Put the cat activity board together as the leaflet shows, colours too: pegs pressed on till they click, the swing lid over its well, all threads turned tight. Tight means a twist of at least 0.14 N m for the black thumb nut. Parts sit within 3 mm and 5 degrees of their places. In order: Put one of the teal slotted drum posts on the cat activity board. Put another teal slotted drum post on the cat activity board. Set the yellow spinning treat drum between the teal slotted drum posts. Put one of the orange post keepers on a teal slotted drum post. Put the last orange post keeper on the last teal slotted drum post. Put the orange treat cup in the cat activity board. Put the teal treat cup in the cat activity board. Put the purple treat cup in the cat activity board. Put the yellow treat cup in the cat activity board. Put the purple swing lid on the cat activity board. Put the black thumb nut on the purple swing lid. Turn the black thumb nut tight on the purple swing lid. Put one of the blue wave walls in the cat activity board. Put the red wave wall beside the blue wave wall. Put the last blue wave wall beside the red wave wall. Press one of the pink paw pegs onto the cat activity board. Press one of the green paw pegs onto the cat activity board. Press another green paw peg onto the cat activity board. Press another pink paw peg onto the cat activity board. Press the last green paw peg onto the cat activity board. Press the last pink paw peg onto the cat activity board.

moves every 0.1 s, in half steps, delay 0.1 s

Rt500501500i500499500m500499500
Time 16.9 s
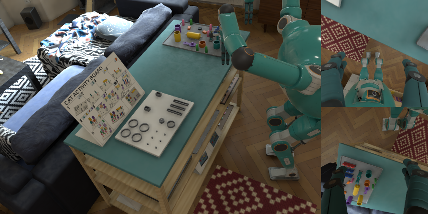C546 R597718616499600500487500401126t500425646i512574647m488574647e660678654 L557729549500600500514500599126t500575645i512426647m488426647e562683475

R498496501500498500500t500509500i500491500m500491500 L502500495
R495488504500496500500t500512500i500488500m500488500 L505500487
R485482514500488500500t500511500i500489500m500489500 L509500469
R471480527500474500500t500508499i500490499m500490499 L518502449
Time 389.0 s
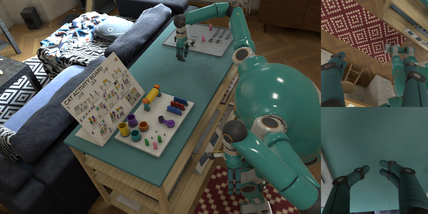C546 R504758594499600498449497414022t500480645i512519646m488519646e580699604 L535730376500600500504500600126t500575645i512426647m488426647e585708333

R552500612
R552500612
R553500610
R555500609503502501500
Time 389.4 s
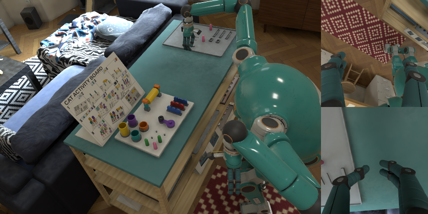C546 R514758615499600498449498414022t500480645i512519646m488519646e588696602 L535730376500600500504500600126t500575645i512426647m488426647e585707333

R558500610
R557500608
R554500603e498512505
R553502595
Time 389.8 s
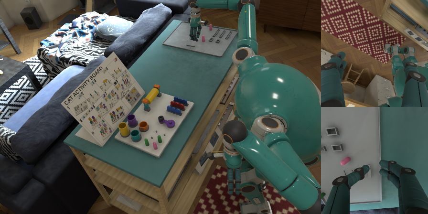C546 R526758639499600499448498414022t500480645i512519646m488519646e591696601 L535730376500600500504500600126t500575645i512426647m488426647e585707333

R545508578504500498500
R533512559
R519516535
R511516517
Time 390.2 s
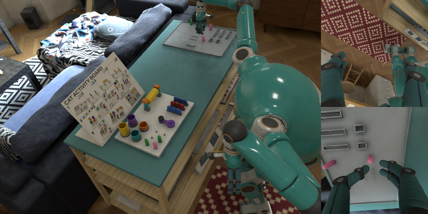C546 R536759656499600500448499414022t500480645i512519646m488519646e588698603 L535730376500600500504500600126t500575645i512426647m488426647e585707333

R503510505
R500506500
hold
R500500500
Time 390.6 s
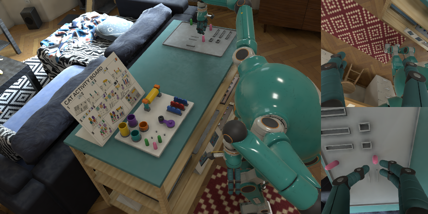C546 R537761658500600500448500414022t500480645i512519646m488519646e588699603 L535730376500600500504500600126t500575645i512426647m488426647e585707333

hold
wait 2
R500508500500498500500
R502518499
R502532499
